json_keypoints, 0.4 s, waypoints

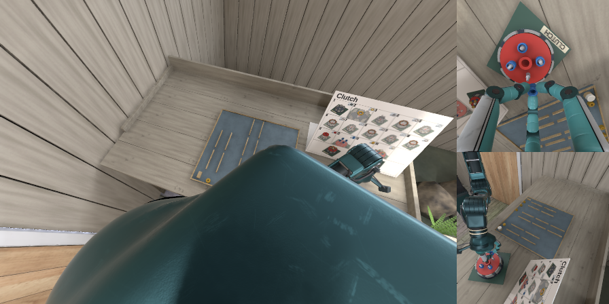R -145 -479 122, 1 1 -100, 65 76 1, 14, tips 0 -15 151, 13 8 152, -14 8 152. Base. Head -53 63. Camera 68 -51 776, 28 -36 -89, -79 -61 0
{"arm": {"points": [-145.6, -479.7, 242.2, -155.9, -491.3, 122.0, -133.9, -465.7, 122.4], "thumb": [0.0, -14.7, 151.5], "index": [13.1, 7.6, 151.7], "middle": [-13.6, 7.9, 151.6]}, "base": [0.0, 0.0, 0.000], "head": [-0.918, 1.097]}

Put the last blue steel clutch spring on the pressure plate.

{"arm": {"points": [-154.1, -486.7, 242.3, -161.0, -494.4, 122.4, -147.6, -478.8, 122.3], "thumb": [0.0, -8.8, 148.6], "index": [8.1, 1.6, 148.6], "middle": [-8.6, 1.9, 148.6]}, "head": [-0.916, 1.097]}
